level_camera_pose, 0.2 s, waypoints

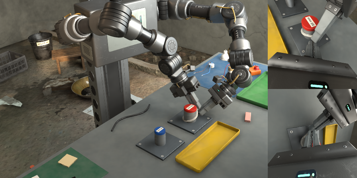R 212 732 1127, 49 84 -22, 72 -54 -45, 5. L 232 755 1122, -76 63 -14, -14 5 99, 4. Base. Camera 1524, -3 49 87, 100 6 0
R553683532549584478572446455005 L558689531424563486486505599004 B500500500

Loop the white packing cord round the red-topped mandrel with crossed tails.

R551685533553582480577443471000 L557689529422561487493512599000
